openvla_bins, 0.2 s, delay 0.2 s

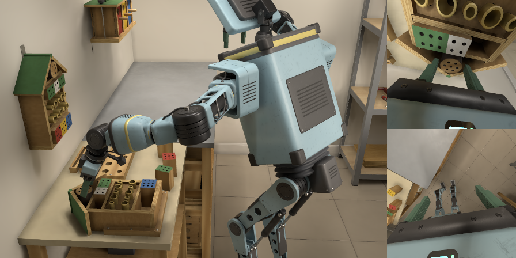R 194 -404 1890, 1 89 45, 73 -31 61, 110. L -358 196 1355, -33 83 45, -7 45 -89, 61. Base. Camera 1665, -1 -89 -45

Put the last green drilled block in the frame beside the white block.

128 128 128 128 128 128 255 128 122 125 128 128 128 141 128 128 128
